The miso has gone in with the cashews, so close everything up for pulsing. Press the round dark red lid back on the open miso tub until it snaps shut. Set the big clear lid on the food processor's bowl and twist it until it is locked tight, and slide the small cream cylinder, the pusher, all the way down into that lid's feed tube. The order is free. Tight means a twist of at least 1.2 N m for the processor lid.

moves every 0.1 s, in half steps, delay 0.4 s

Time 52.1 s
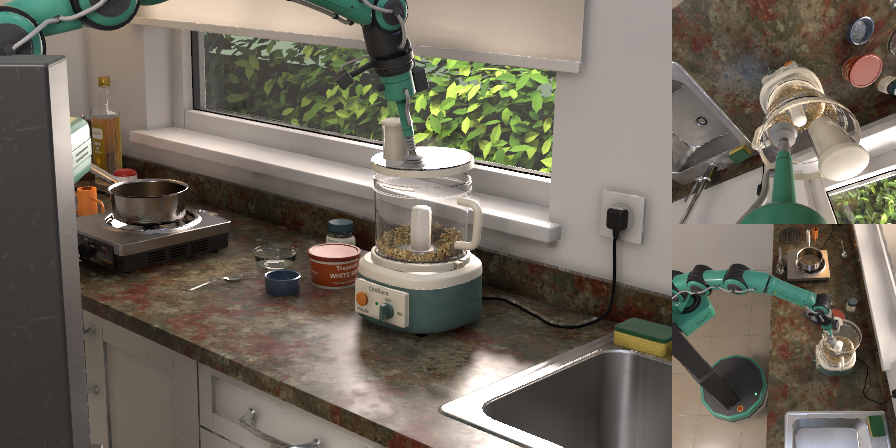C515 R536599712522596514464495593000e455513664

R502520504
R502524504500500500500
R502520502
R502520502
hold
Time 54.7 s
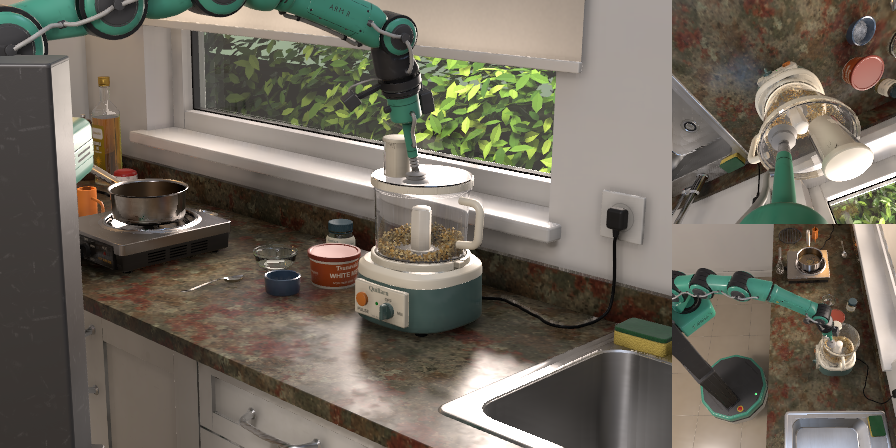C515 R537607713519597518463490592000e457519663

hold
hold
R500514502500510500500
R494524504500522502500
R491528509500534500500
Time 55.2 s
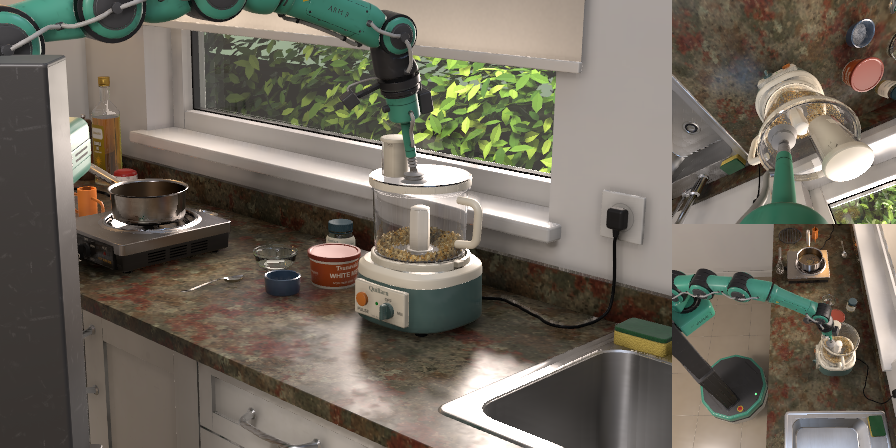C515 R536607712518597517463491592000e458521663

R489530509500538500500
R489534511500540500500
R489536511500540500500
R487540511500542500500
R487542511498542500500
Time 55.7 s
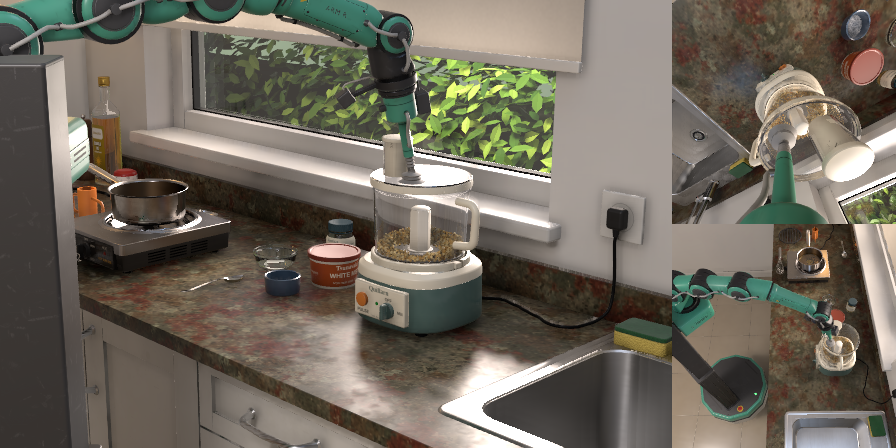C515 R535607713519597514476491597000e457522665

R487544513498542500500
R487546513500544500500
R489546515500542500500
R491544513502538498500
R491544515504536498500
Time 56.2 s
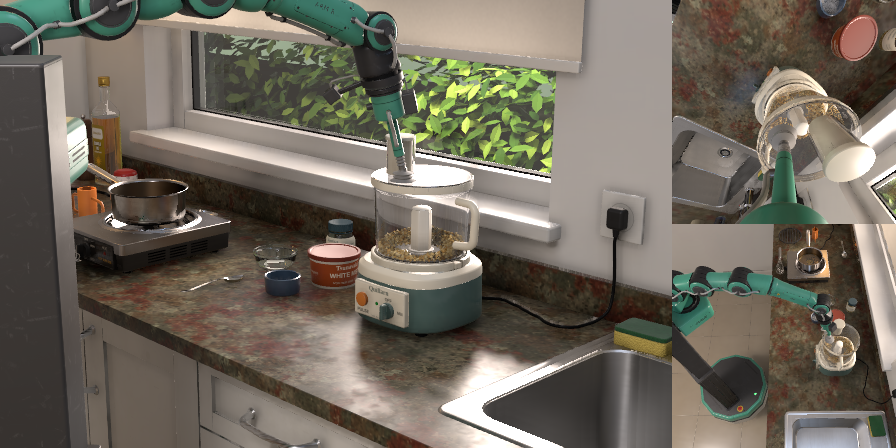C515 R532608715523597507509491599000e454521668

R489544515504536498500
R491542515504532498500
R489542517502528500500
hold
hold
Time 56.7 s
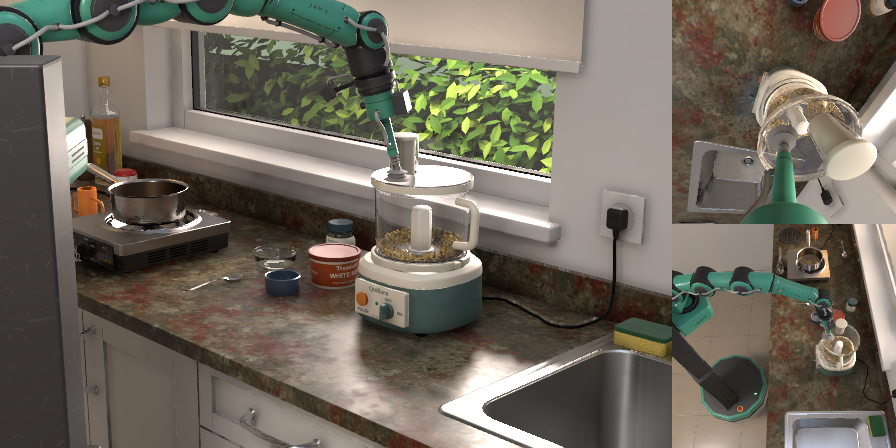C515 R530608717525597502537488592000e453523672

R491540515498508500500
hold
R493540512
R493538512498506500530
hold
